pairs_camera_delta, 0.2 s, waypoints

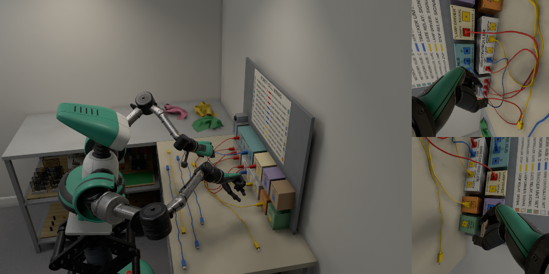R 151 255 1458, 60 80 3, 51 -41 75, 17, tips 15 24 124, 15 70 125, 6 43 74, -10 40 66, -21 39 60. L 6 100 1749, 9 28 95, -99 -5 11, 17, tips 15 -25 125, 16 -70 126, 6 -44 74, -10 -40 66, -21 -39 59. Base. Camera 1091, -1 -88 -48

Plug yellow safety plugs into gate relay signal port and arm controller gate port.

R: position x=+7 y=+15 z=-10 rotation rx=+0.2 ry=+5.5 rz=+2.5 grip=-1 thumb thumb_x=+0 thumb_y=+0 thumb_z=+0 index index_x=+0 index_y=+0 index_z=+0 middle middle_x=+0 middle_y=+0 middle_z=+0 ring ring_x=+0 ring_y=+0 ring_z=+0 little little_x=+0 little_y=+0 little_z=+0 | L: position x=-8 y=+2 z=+13 rotation rx=-0.1 ry=-8.3 rz=-4.6 thumb thumb_x=+0 thumb_y=+0 thumb_z=+0 index index_x=+0 index_y=+0 index_z=-1 middle middle_x=+0 middle_y=+1 middle_z=-1 ring ring_x=+0 ring_y=+0 ring_z=-1 little little_x=+0 little_y=+0 little_z=+0 | base forward=+0 left=+0 turn_left=+0.0
